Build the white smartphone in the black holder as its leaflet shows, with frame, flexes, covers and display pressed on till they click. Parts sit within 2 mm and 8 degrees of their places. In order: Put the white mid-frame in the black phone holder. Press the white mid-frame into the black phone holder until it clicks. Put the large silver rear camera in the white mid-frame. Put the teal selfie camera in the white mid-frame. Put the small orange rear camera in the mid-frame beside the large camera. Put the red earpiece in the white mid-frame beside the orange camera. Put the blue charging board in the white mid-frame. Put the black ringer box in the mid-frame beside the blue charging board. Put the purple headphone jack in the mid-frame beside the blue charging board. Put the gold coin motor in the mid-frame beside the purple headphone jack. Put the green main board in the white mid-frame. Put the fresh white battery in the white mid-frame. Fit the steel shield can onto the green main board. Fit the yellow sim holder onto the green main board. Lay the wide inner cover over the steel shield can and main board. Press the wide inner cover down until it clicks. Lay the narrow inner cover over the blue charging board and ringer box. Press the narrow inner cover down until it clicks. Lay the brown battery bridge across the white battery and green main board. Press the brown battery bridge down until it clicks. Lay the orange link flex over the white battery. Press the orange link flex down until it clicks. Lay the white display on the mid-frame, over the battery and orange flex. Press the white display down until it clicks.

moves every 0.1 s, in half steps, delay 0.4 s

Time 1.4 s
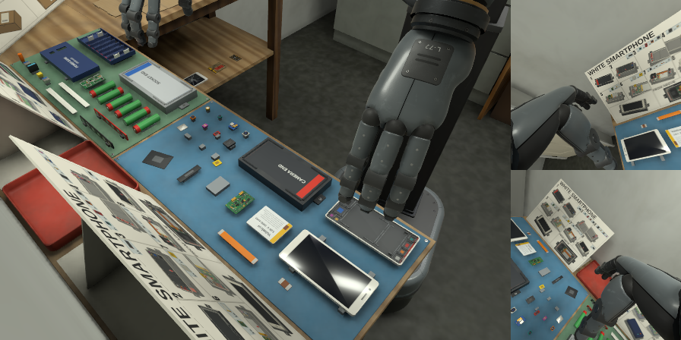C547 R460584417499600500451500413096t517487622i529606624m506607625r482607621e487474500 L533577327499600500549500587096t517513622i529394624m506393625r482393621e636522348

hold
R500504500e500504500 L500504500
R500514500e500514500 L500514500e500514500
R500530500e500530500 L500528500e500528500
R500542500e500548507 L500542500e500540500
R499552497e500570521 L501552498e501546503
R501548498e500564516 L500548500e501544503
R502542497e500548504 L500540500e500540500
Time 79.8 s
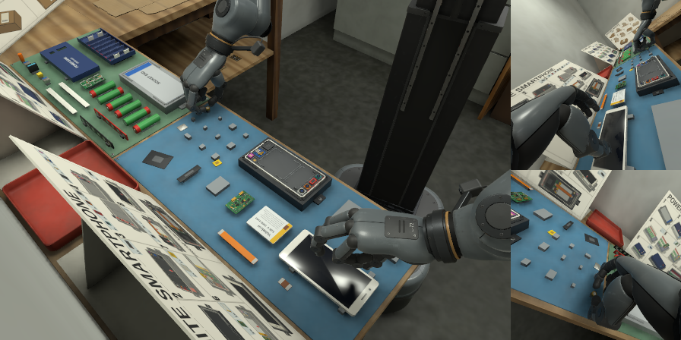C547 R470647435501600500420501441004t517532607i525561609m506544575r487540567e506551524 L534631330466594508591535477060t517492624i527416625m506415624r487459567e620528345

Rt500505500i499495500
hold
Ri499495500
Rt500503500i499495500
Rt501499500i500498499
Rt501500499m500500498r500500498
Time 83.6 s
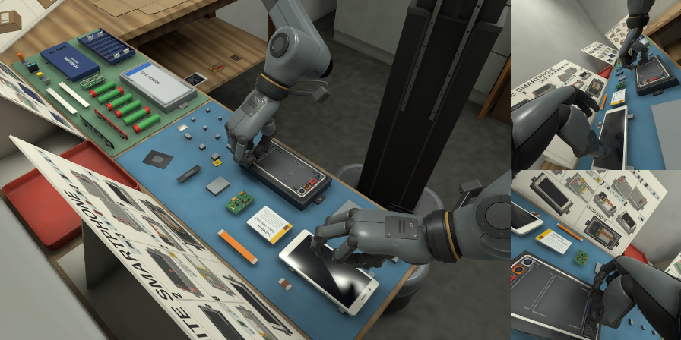C547 R497643390501600500420501440000t517536608i525555609m506544571r487541563e504578494 L534631330466594508591535477060t517492624i527416625m506415624r487459567e620528344

Rt500499500i500501500
Rt500498500i500502500
Rt500497500i500503500
Rt500496500i500504500
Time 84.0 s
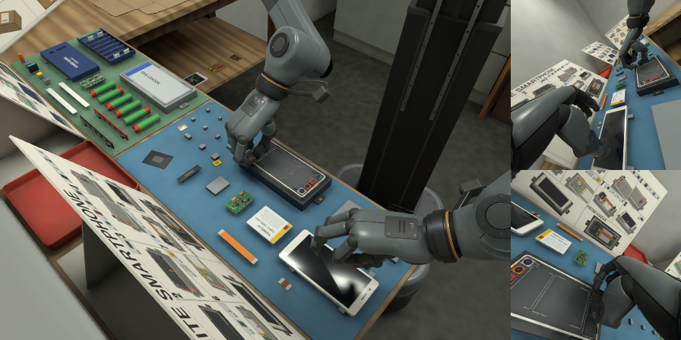C547 R497643391501600500420501440000t517536608i525555609m506544571r487541563e504578494 L534631330466594508591535477060t517492624i527416625m506415624r487459567e620528344

hold
Rt500497500
hold
hold
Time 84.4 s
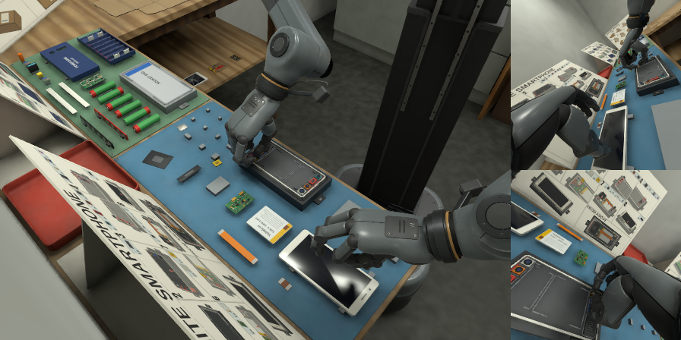C547 R497643390501600500420501440000t517534608i525557609m506544571r487541563e504578494 L534631330466594508591535477060t517492624i527416625m506415624r487459567e620528344

R500490500t500493502i501505500m500500501r500500501
R501474498t500486501i501511500m500500503r500499502
R496464484t501481500i502515500r500499503
R488464461t500484502i501516502m500500503
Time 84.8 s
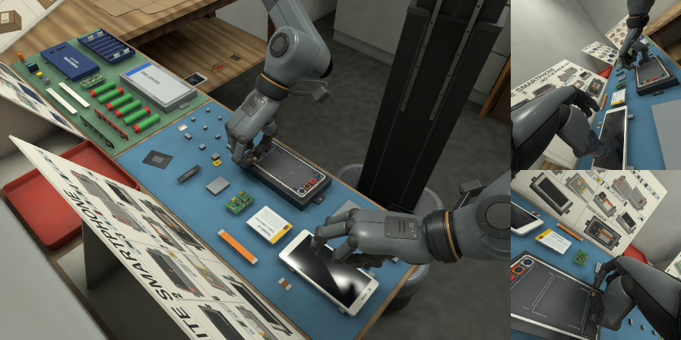C547 R497643390501600500420501440003t517532607i525560609m506544571r487541563e504578494 L534631330466594508591535477060t517492624i527416625m506415624r487459567e620528344

R481474433t500492502e485508438
R477490413t500498501r500500501e487512419
R477506413t500501500e495514416
R483524430
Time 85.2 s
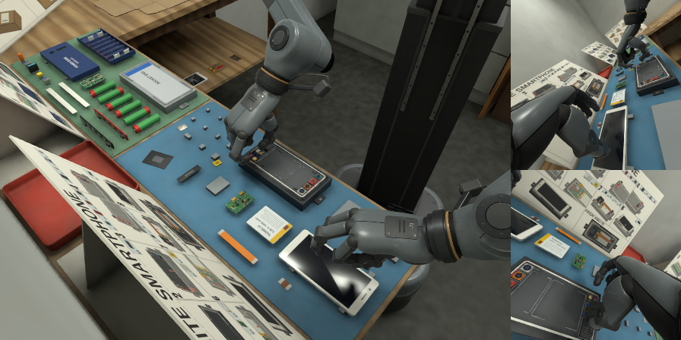C547 R497639389501600500420501440020t517520608i526569609m506543573r487540565e503578493 L534631330466594508591535477060t517492624i527416625m506415624r487459567e620528344

R490534457
R497538482499500502500
R499530497
R499514502
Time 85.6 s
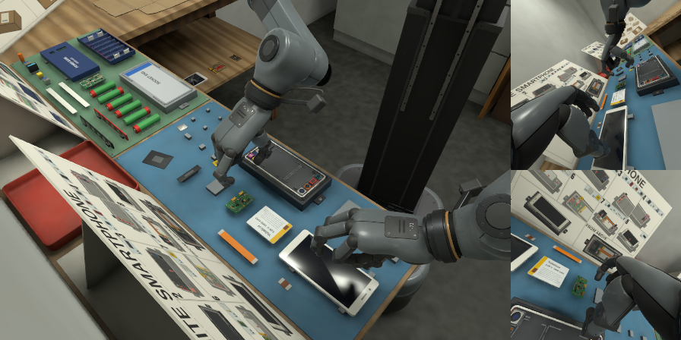C547 R492636372501600501420501440033t517512610i527580611m506543575r487540566e501580477 L534631330466594508591535477060t517492624i527416625m506415624r487459567e620528344

hold
hold
hold
R500510500
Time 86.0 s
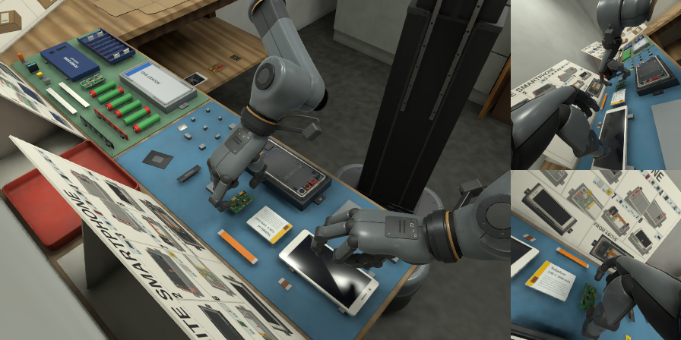C547 R491643367500600501420501440033t517513610i527580611m506543575r487540567e503582471 L534631330466594508591535477060t517492624i527416625m506415624r487459567e620528344

R500518500
R502520501
R500516500
R500510500
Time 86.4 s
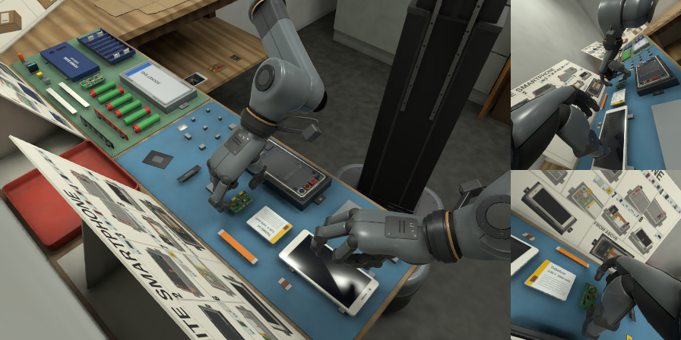C547 R491644367500600500420500440033t517513610i527580611m506543575r487540567e503582471 L534631330466594508591535477060t517492624i527416625m506415624r487459567e620528344

hold
hold
Rt500503498i500497498
R500500500t500505498i500495498
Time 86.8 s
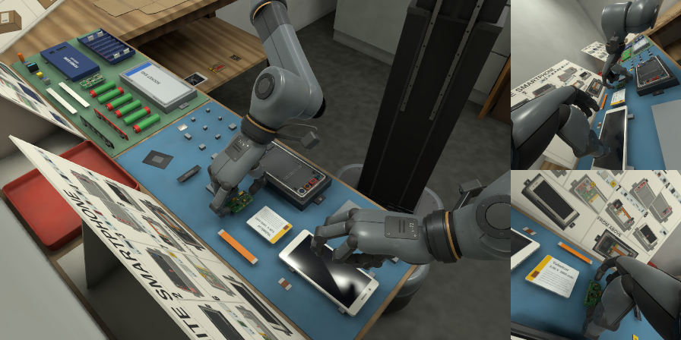C547 R490648367500600501420501441033t517513610i527580611m506543575r487540567e504583471 L534631330466594508591535477060t517492624i527416625m506415624r487459567e620528344

Rt500505498
Rt500504499i500496499
Rt500500499i500499499
Rt500502500i500497499m500500498r500500498
R500498500m500500497r500500497
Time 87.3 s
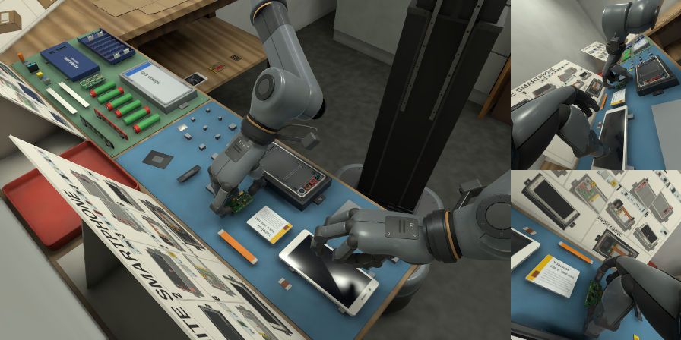C547 R491648367500600501420501441028t517516608i527577610m506543575r487540567e504583471 L534631330466594508591535477060t517492624i527416625m506415624r487459567e620528344

R500484500
R502464501t501503499m500500497r500500497
R510446506m500500497e485488510
R521440512r500501498e486488513
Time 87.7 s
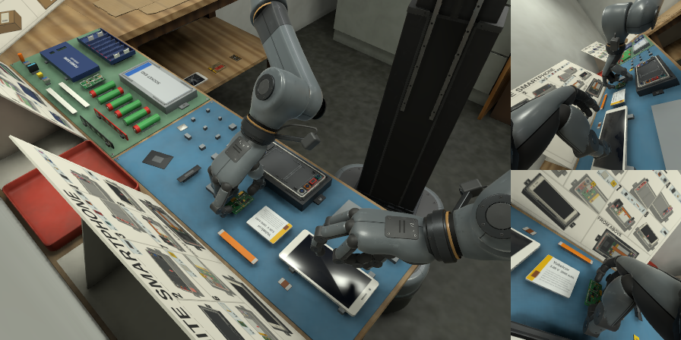C547 R491648367500600500420501440027t517516608i527576609m506544574r487540566e504583471 L534631330466594508591535477060t517492624i527416625m506415624r487459567e620528344

R548458521e501498519
R572482531e515510522
R590496536
R593500538
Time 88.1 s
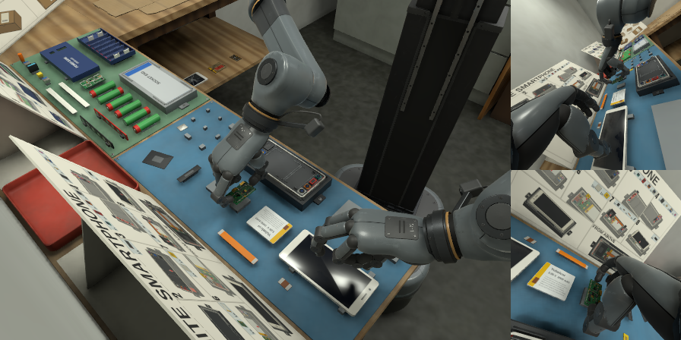C547 R492639367500600500420500440027t518517608i527576609m506544570r487540562e503582472 L534631330466594508591535477060t517492624i527416625m506415624r487459567e620528344

R582510534
R564520526
R538530515
R513532505
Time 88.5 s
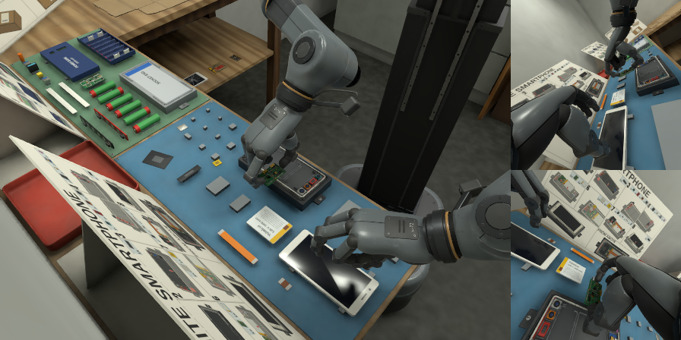C547 R508635374500600500420500440027t518517608i527576609m506544569r487541562e505584476 L534631330466594508591535477060t517492624i527416625m506415624r487459567e620528344

R502520501
hold
hold
hold
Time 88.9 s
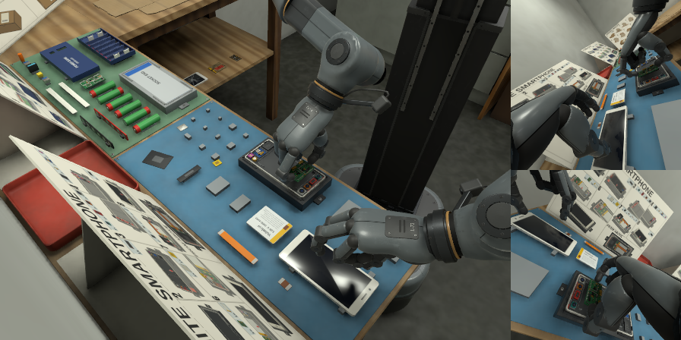C547 R520640379500600501420500440027t518517608i527576609m506544569r487541562e511587479 L534631330466594508591535477060t517492624i527416625m506415624r487459567e620528344

R500504500
R498508499501498498500
R498508499
R498506499
hold
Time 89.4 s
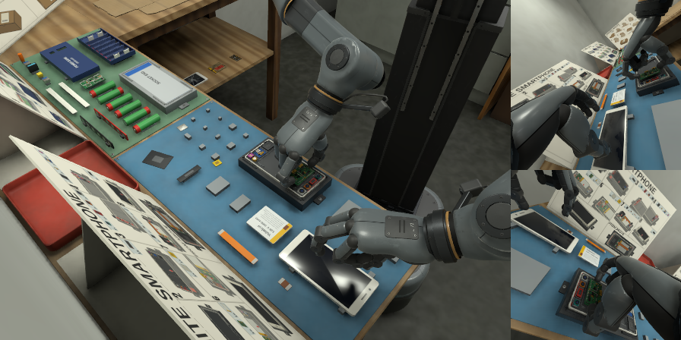C547 R520642379500600501420501440027t518517608i527576609m506544569r487541562e511588479 L534631330466594508591535477060t517492624i527416625m506415624r487459567e620528344

R502502501
Re494496499
hold
hold
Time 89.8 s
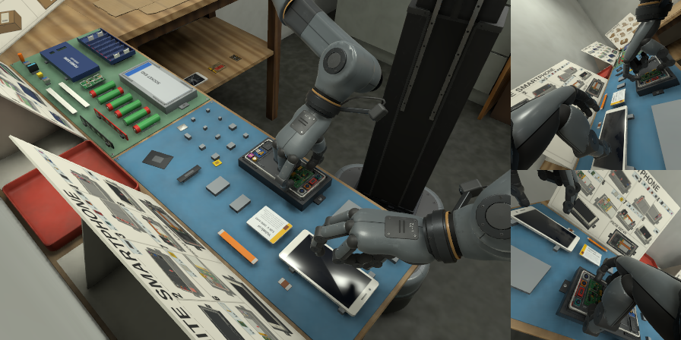C547 R519643379501600501420501440027t518517608i527576609m506544569r487541562e511588479 L534631330466594508591535477060t517492624i527416625m506415624r487459567e620528344

hold
R500498500499498502500
hold
R499500502500498500500
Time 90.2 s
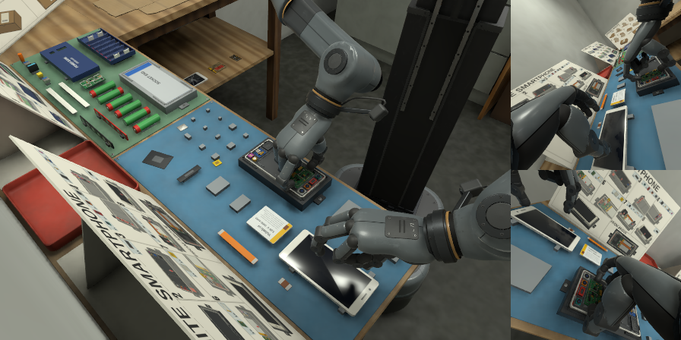C547 R520644379501600501420501440027t518517608i527576609m506544569r487541562e511587479 L534631330466594508591535477060t517492624i527416625m506415624r487459567e620528344

hold
hold
hold
Rt500501500i500498500
Rt500499500i500499500
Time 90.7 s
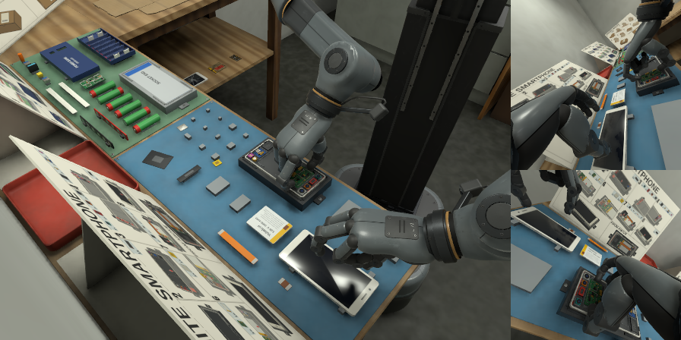C547 R520644379500600501421501439027t518517608i527576609m506544569r487541562e510587479 L534631330466594508591535477060t517492624i527416625m506415624r487459567e620528344

Ri500501500
Rt500498500i500502500
hold
Rm500500503r500500502
R501492498t500496503i500503503r500499503
R500478500i500503503
